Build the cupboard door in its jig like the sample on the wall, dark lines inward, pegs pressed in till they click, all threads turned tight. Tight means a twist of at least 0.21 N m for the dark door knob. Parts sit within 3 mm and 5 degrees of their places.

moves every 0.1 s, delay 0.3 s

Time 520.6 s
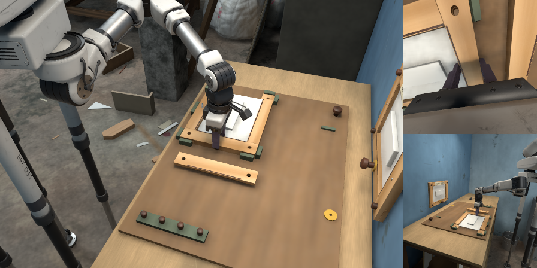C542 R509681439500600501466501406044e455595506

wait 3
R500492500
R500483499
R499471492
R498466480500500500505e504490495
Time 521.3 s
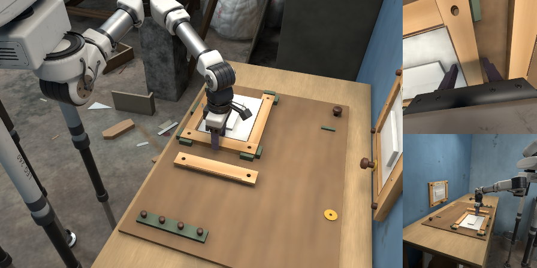C542 R509680439500600501466501406058e454595506

R495474462e520496487
R493489448
R493502447
R494509456
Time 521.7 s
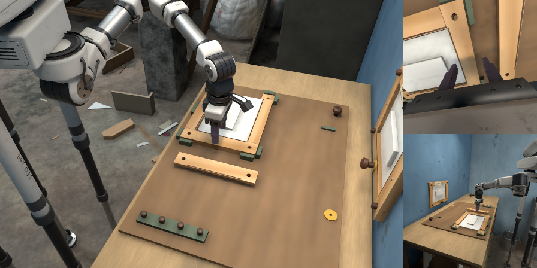C542 R508668434500600501466501406058e457591504

R496512472
R498512487499500500500
R500508497
R500503500
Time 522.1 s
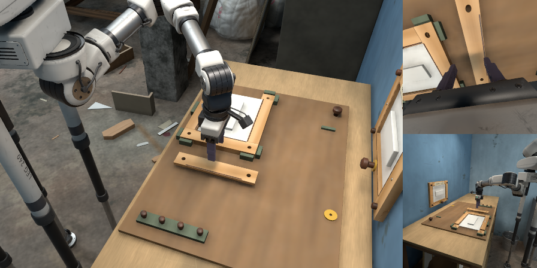C542 R505669413500600501466501406063e470591493

hold
hold
hold
R500509500
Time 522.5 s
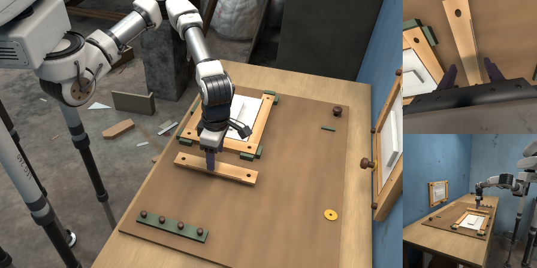C542 R505672412500600501466501406063e471592493

R500518499
R500521499
R501518500500500500469
R500511500
hold
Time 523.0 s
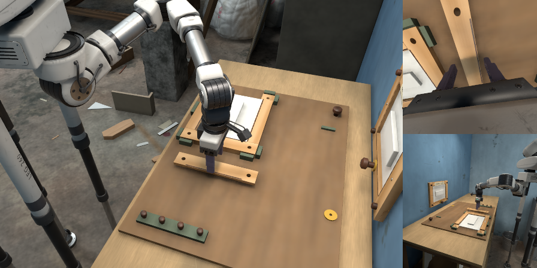C542 R505678412500600501466501406063e473595493

hold
R500500500
hold
hold
